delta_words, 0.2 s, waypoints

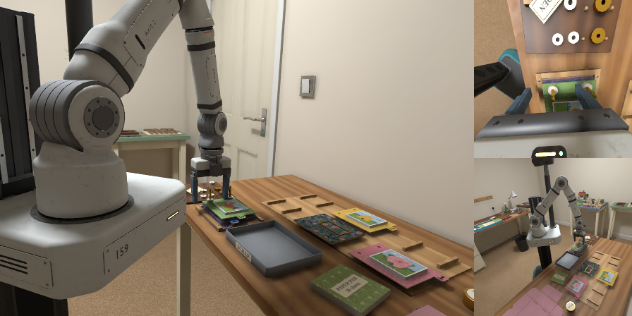R -67 318 875, 0 100 1, 88 0 48, 88. Base. Camera 363, 1 22 98, 100 -4 0

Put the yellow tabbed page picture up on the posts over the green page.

R up 23 B500500500
